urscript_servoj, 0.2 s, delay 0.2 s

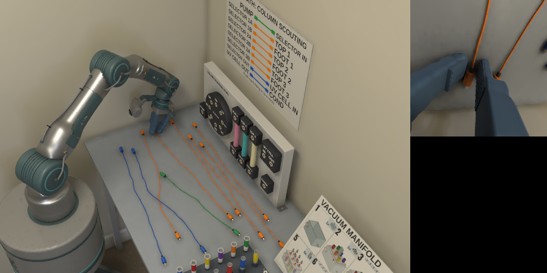R joints -18 55 80 9 63 -71, 568 206 14, -34 4 -94, -93 12 34, 18. Torso joints 161. Base. Camera -201 -1169 1451, 44 58 -69, 79 -61 0
servoj([-0.3055, 0.9635, 1.3919, 0.1583, 1.1053, -1.2316])
rq_move(204)
set_torso([0.161])
set_base([0.000, 0.000, 0.0000])

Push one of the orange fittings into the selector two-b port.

servoj([-0.2586, 0.9129, 1.3809, 0.1262, 1.1404, -1.2477])
rq_move(164)
set_base([0.000, 0.000, 0.0001])
